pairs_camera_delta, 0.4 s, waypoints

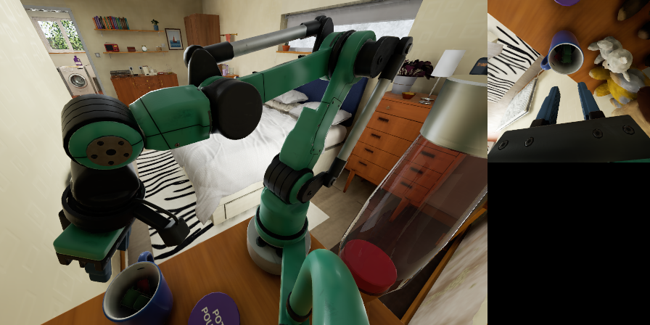R -164 116 216, -38 76 52, -1 56 -83, 27. Camera 405, 0 -83 -56

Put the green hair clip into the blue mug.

position x=-1 y=-5 z=-3
